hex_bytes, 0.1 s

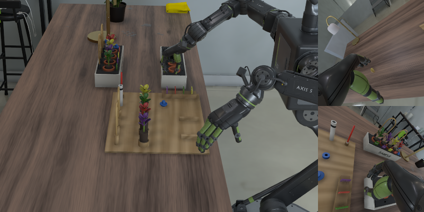R 78 901 1931, 0 100 0, -90 0 43, 26, tips 15 26 125, 24 67 126, 6 67 126, -10 41 66, -22 39 60. L 192 750 1144, 0 100 0, 96 0 28, 96, tips 15 12 123, 21 -106 124, 4 -106 125, -13 -107 122, -28 -104 102. Base. Camera 1008, 1 49 87, 100 -3 0

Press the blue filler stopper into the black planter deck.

9117D78477F87FD749C828007C180A7FF82780980082A80D8007F380D80080080D800800800800800800000800800800800800800800800800800800800800800800800800800
